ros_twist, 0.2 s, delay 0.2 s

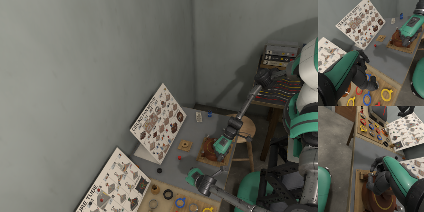R 347 73 58, -1 -1 -100, 46 89 -1, 5, tips 17 33 106, 21 62 108, 6 43 70, -10 41 61, -21 39 56. L 400 319 188, -11 -14 -98, -82 58 1, 31, tips 16 -15 107, 16 -78 108, 6 -44 75, -10 -40 66, -22 -39 59. Base. Camera 238 836 1235, 37 -62 -70, -91 -39 -13

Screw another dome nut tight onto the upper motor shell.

right_twist: {linear: {x: 0.001, y: 0.004, z: 0.002}, angular: {x: 0.04, y: -0.01, z: 1.21}}
right_gripper: {position: 0.000}
right_thumb: {thumb_x: 0.000, thumb_y: 0.026, thumb_z: 0.000}
right_index: {index_x: -0.006, index_y: -0.013, index_z: 0.000}
right_middle: {middle_x: 0.000, middle_y: 0.000, middle_z: 0.005}
right_ring: {ring_x: 0.000, ring_y: -0.005, ring_z: 0.014}
right_little: {little_x: 0.003, little_y: 0.001, little_z: 0.012}
left_twist: {linear: {x: 0.000, y: 0.000, z: 0.000}, angular: {x: 0.00, y: 0.00, z: 0.00}}
left_gripper: {position: 0.031}
left_thumb: {thumb_x: 0.000, thumb_y: 0.000, thumb_z: 0.000}
left_index: {index_x: 0.000, index_y: 0.000, index_z: 0.000}
left_middle: {middle_x: 0.000, middle_y: 0.000, middle_z: 0.000}
left_ring: {ring_x: 0.000, ring_y: 0.000, ring_z: 0.000}
left_little: {little_x: 0.000, little_y: 0.000, little_z: 0.000}
cmd_vel: {linear: {x: 0.000, y: 0.000}, angular: {z: 0.00}}
